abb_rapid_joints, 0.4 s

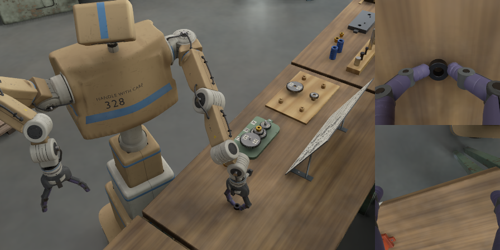R joints -26 142 21 126 -49 26 69, 316 -356 236, 0 0 -100, 0 100 0, 126, tips 0 -74 146, 0 74 147. L joints 80 -9 -145 20 -53 43 -20, 519 197 15, 0 1 -100, 93 36 0, 19, tips 0 19 145, 0 -17 145. Torso joints 552. Base. Camera 1239 -347 1308, -65 33 -69, 50 86 -6
T_ROB_R: MoveAbsJ [-26.3,141.7,21.3,126.4,-48.8,25.5,68.6], vmax, fine, tool0;
T_ROB_R: g_MoveTo 126.1;
T_ROB_R: Set_thumb [0.0,-74.4,146.1];
T_ROB_R: Set_index [0.0,73.7,146.7];
T_ROB_L: MoveAbsJ [80.2,-9.0,-145.4,19.8,-53.3,43.1,-19.6], vmax, fine, tool0;
T_ROB_L: g_MoveTo 19.3;
T_ROB_L: Set_thumb [0.0,19.4,145.1];
T_ROB_L: Set_index [0.0,-16.5,145.1];
Set_torso [551.6];
Set_base [0.0,0.0,0.0];

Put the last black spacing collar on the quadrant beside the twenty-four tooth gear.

T_ROB_R: MoveAbsJ [-26.2,141.7,21.3,126.5,-48.8,25.5,68.6], vmax, fine, tool0;
T_ROB_L: MoveAbsJ [81.3,-8.4,-142.3,20.7,-56.2,41.3,-22.1], vmax, fine, tool0;
T_ROB_L: g_MoveTo 4.3;
T_ROB_L: Set_thumb [0.0,7.4,141.1];
T_ROB_L: Set_index [0.0,-1.3,138.7];
Set_base [0.0,0.1,0.0];
